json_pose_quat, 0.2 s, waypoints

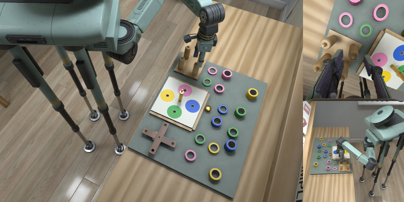R 573 -21 1003, 0 0 -100, 0 -100 0, 46. Base. Camera 379 -686 1819, -2 48 -88, 100 3 0
{"arm": {"position": [0.573, -0.021, 1.003], "rotation": [0.002, 1.000, 0.000, -0.001], "gripper": 0.046}, "base": [0.000, 0.000, 0.000]}

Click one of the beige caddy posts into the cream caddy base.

{"arm": {"position": [0.572, -0.022, 0.974]}}
